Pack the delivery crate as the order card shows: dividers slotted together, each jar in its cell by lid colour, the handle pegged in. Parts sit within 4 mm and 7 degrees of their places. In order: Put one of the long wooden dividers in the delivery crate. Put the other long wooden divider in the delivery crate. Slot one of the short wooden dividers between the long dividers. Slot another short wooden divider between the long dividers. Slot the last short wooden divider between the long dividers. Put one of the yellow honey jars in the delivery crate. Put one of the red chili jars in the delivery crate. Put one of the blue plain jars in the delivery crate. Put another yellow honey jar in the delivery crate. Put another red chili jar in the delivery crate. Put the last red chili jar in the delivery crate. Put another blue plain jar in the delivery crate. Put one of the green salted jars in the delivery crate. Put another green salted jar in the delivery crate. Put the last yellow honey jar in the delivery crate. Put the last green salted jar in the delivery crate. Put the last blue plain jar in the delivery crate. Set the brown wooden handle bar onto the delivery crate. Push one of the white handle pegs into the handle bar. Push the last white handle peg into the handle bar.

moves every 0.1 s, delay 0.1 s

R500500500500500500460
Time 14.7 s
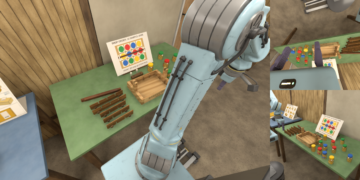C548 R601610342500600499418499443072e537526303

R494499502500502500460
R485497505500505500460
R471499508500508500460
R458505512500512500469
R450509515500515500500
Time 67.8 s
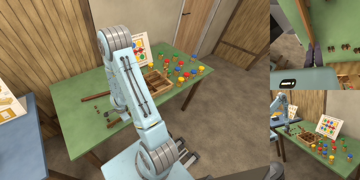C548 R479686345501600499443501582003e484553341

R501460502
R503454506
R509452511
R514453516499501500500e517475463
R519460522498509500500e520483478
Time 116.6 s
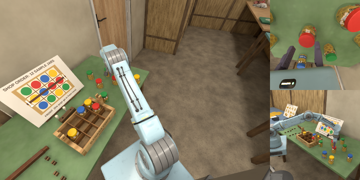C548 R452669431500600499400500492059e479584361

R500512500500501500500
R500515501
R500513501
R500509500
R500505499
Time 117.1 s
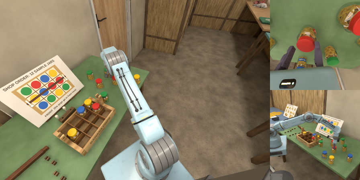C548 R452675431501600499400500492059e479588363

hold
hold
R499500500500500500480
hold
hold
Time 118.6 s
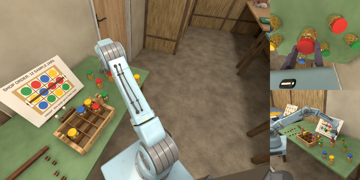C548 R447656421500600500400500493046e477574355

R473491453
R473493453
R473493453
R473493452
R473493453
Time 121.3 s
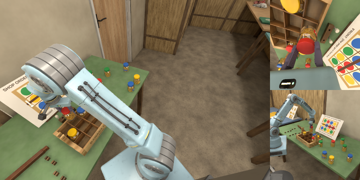C548 R399653336500600499400500492046e453552304

R501519500
R500516500
R500515500
R500517500
R500520500
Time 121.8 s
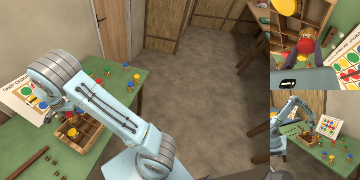C548 R399663336500600498400500492046e449557306

R500522500
R501520500
R501515499
R500509500
hold
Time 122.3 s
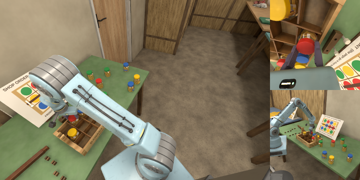C548 R399673336500600498400500492046e446561308

R500501500
hold
hold
R499501500500500500510
hold
hold
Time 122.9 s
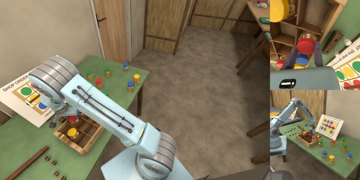C548 R399674336501600499400501492049e446562308

hold
hold
hold
R499498500
R498495500
R499486503
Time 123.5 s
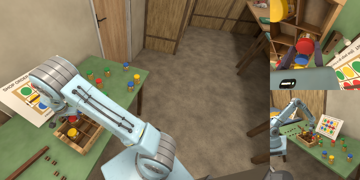C548 R398673336501600499400500492056e446562308

R502479509
R507483527
R511493544
R514499553
R515499554
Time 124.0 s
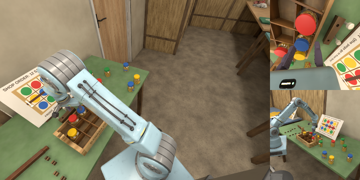C548 R403666353501600498400501492056e451561317

R514498554
R514499554501500500500
R514498554
R514498553
R514498555
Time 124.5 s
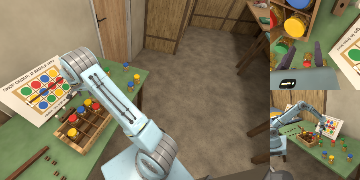C548 R410665383501600499400501492056e456569333

R515499554
R515499554
R514499553501500500500
R514498552
R513500548
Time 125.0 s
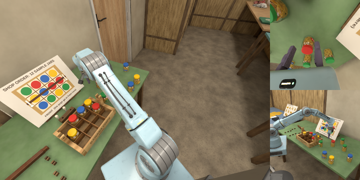C548 R417664409501600499400501492056e460580346

R509507532
R504514515
R501511506
R500505502
hold
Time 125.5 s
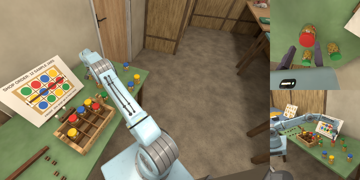C548 R421669421501600499400501492056e463594355

R500500500
hold
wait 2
R500506500
R500513500
R500516500
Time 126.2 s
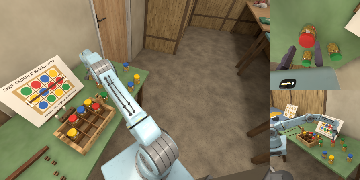C548 R421670421501600500400501492056e463595356

R500513500
R500509500
R500505500
R500502500
hold
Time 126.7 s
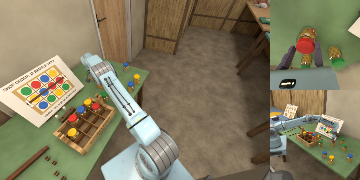C548 R421676421501600500400501492056e462598356

R500500500500500500482
hold
hold
hold
hold
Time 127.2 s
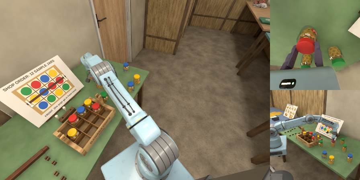C548 R421676421501600500400501492047e462598356

hold
R499487500
R499473500
R500458499
R500452497
R500449490
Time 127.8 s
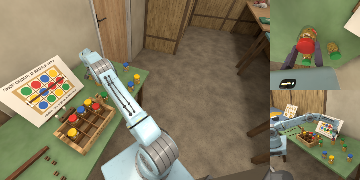C548 R421662421501600500400501492047e463590354

R500450482500499499500
R500456471500498499500
R500462462500497500500
R500471455
R501479451499498500500
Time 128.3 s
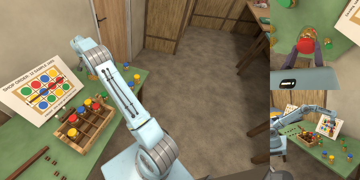C548 R421639407501600500401501489047e466565340

R500486448499497500500
R501491447500497499500
R501497445500497499500
R501502446499497500500
R501507447499497500500
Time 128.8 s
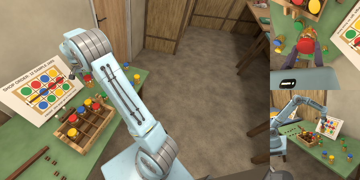C548 R421634378501600500401501484047e470547321

R501512447500498500500
R501515449500498500500
R501517451500497500500
R501519456
R501521466500498499500
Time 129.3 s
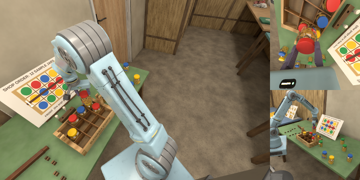C548 R422641350500600500402500479047e471540308

R501522481499499499500
R500521492
R500513498
R500506500
hold
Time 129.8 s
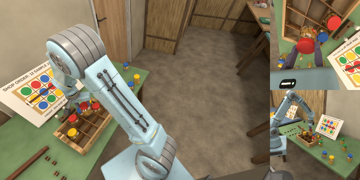C548 R422651343501600499402501479047e468542308

hold
hold
hold
hold
R500508500500500501500
R501517499
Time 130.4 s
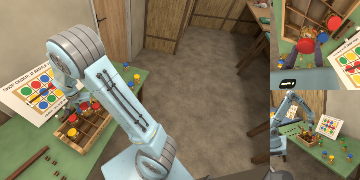C548 R422651343501600499402500478047e468542308

R501521500
R500518500
R500515500
R500514499
R500517500
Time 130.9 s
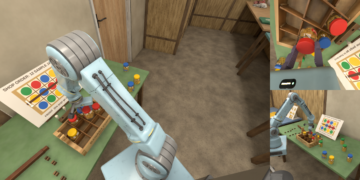C548 R422661343500600499402500478047e464546311

R500521500
R500522500
R500520500
R500515500
R500509500
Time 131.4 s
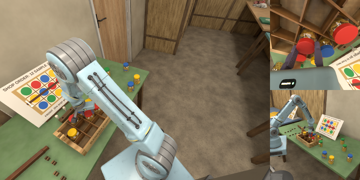C548 R422673343500600499402500478047e458553316

hold
R501501500
hold
hold
R500501500499500500510
hold
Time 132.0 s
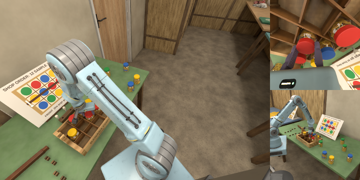C548 R422673343500600499402500478046e457554316

hold
hold
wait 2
R499499500
R498495499
R498485500
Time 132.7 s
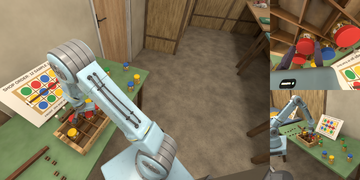C548 R422673343500600499402500478057e457554316

R500474501
R506464507
R513459514
R522466524
R529477532
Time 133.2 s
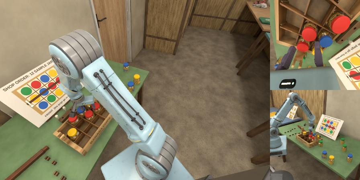C548 R425656347500600499402499479057e469543313

R534485537
R535489538
R536492539501500500500
R536495539
R536499538
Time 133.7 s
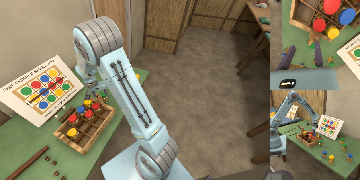C548 R442650365500600499402499478057e479541320

R537502539
R536506538
R535510538500501499500
R535514538
R535516537
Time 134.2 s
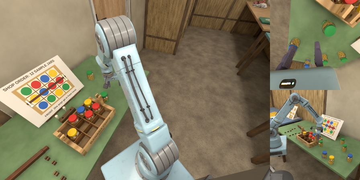C548 R464652388500600499402500479057e489546336

R534518536501500500500
R534519536
R533519534
R529517530
R519519520
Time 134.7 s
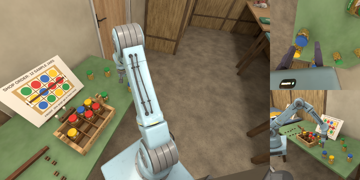C548 R482662407500600499402500479057e497557350

R508519509
R502512503
R501505501
hold
hold
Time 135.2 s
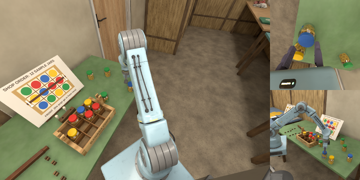C548 R486669411500600499402500479057e498561354

hold
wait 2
R500506499
R500512499500500499500
R501514500
R500513500
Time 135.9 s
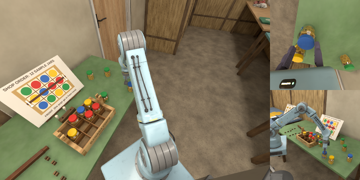C548 R486672411501600499402501479057e497562355

R500509500
R500505500
R500502500
R500501500
R500500500500500500482
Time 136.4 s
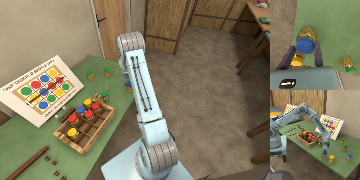C548 R486675411501600499402501479057e496564357

hold
hold
hold
hold
hold
R500487500500500500490
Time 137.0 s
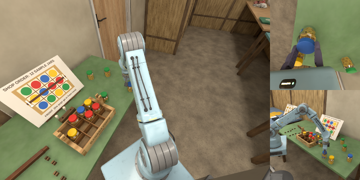C548 R486675411501600499402501479046e496564357

R499472499
R497457497
R493450493
R488449487
R483453480
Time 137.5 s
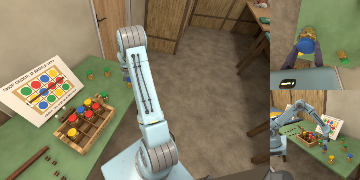C548 R484656409501600500402501479046e497552346

R476458473500498500500
R472465467500496500500
R469475464499495500500
R466482461499495500500
R464487458500496500500
